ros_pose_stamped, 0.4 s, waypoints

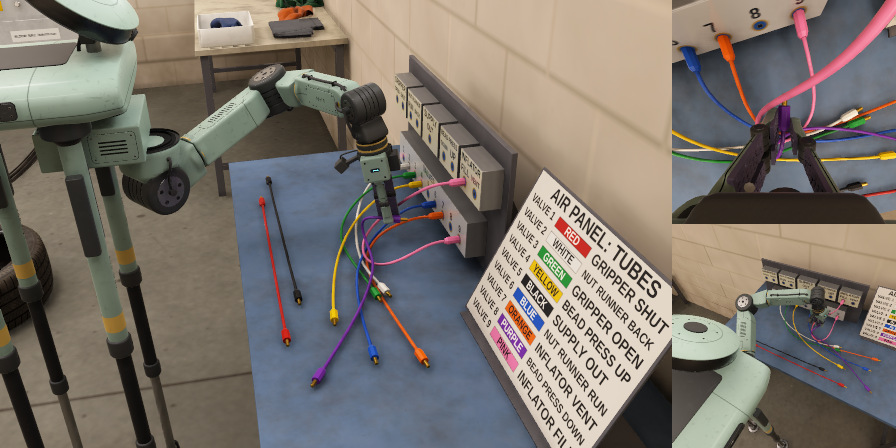R 705 -159 110, 18 -5 -98, -28 -96 0, 14. Base. Camera 395 -1401 800, 14 86 -49, 98 -18 -4
pose: {position: {x: 0.7050, y: -0.1589, z: 0.1102}, orientation: {x: 0.985, y: -0.141, z: 0.095, w: 0.012}}
gripper: {position: 0.0137}
base: {forward: 0.0000, left: 0.0000, turn_left: 0.000}

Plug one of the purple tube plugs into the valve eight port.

pose: {position: {x: 0.7741, y: -0.1643, z: 0.0841}, orientation: {x: 0.995, y: -0.001, z: 0.097, w: -0.001}}
gripper: {position: 0.0000}
base: {forward: 0.0000, left: -0.0001, turn_left: 0.000}
